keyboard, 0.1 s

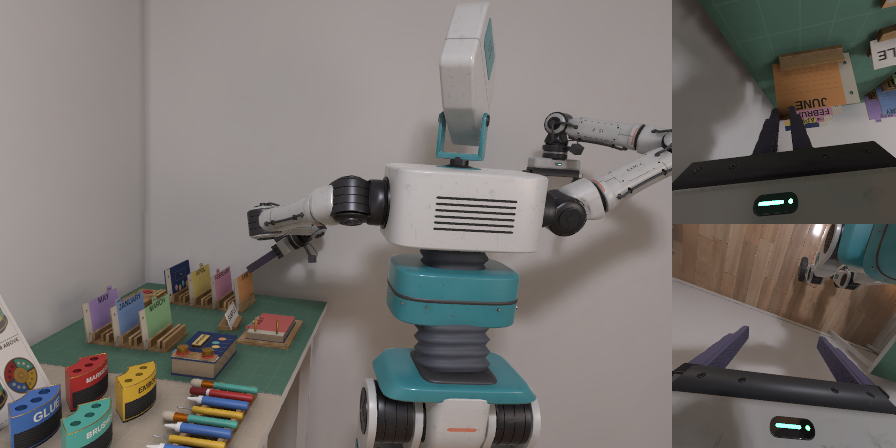R 601 186 1358, 0 100 0, -100 0 -7, 128. L -249 445 1588, -78 61 14, -18 0 -98, 18. Base. Camera 561, 1 17 98, 100 -6 0

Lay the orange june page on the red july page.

L> a2 r14 w1 x18
